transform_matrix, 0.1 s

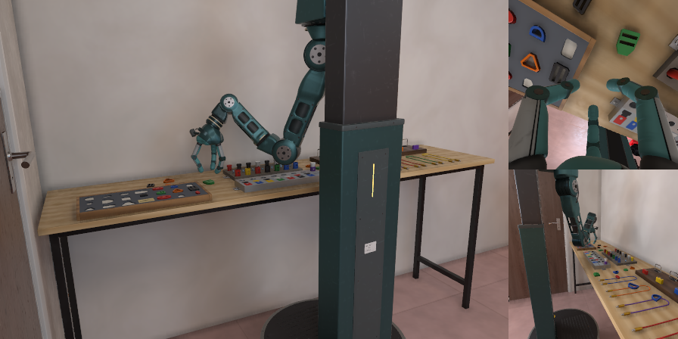R 322 317 85, 3 5 -100, -10 -99 -5, 49, tips 0 -33 153, 28 16 153, -29 17 152. Base. Camera -1042 831 426, 87 -44 -24, -46 -89 -3
matrix: 0.994 -0.102 0.031 0.322 -0.104 -0.994 0.047 0.317 0.026 -0.050 -0.998 0.085; gripper: 0.049; thumb: 0.000 -0.033 0.153; index: 0.028 0.016 0.153; middle: -0.029 0.017 0.152
base: 0.000 0.000 0.000

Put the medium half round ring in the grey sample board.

matrix: 0.987 -0.148 0.063 0.340 -0.152 -0.987 0.057 0.250 0.054 -0.066 -0.996 0.089; middle: -0.028 0.017 0.152
